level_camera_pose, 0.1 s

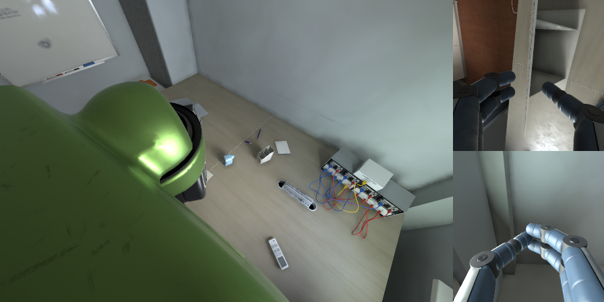R 669 351 -78, 69 -13 71, -70 11 71, 0, tips 0 -3 144, 12 6 146, -12 5 146. L -239 772 595, -31 87 -38, 55 49 67, 34, tips 0 26 145, 12 -25 147, -12 -25 147. Base. Head 50 55. Camera 1824, 0 82 57, 100 0 0
R667588231569487571430511571000t500500500i500500500m500500500 L440693399469587462555549567034t500500500i500500500m500500500 B500500500 E500500

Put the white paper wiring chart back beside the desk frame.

Ri500498499m500499500 L439696397469587462555549567026t500495500i500505500m500505500 E499500
